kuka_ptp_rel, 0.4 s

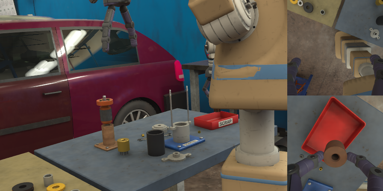R joints 122 86 -135 118 -77 -4 -61, 245 -489 124, -1 1 -100, -100 -3 1, 39, tips 0 -28 146, 0 28 146. L joints 159 28 -123 115 -71 55 -102, 300 238 426, 0 0 -100, 0 -100 0, 126, tips 0 75 146, 0 -74 147. Torso joints 559. Base. Camera -155 1044 470, 44 -88 -19, -90 -43 -7

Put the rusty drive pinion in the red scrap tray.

R: PTP_REL {A1 -1.47, A2 0.41, A3 -0.89, A4 -1.54, A5 2.13, A6 -0.91, A7 -2.05}
R: GRIP(24.2)
L: PTP_REL {A1 0.09, A2 -0.07, A3 -0.01, A4 -0.11, A5 -0.07, A6 0.12, A7 -0.10}
